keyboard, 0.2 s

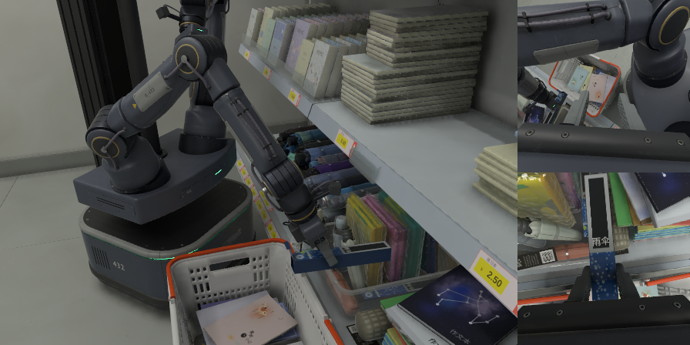R 129 621 806, 45 89 -2, 18 -11 -98, 34. L -202 271 1120, -12 79 -60, -57 44 69, 42. Camera 829, -2 45 89, 100 5 0

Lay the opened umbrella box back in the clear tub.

R> d42 f17 w6 k1 x4
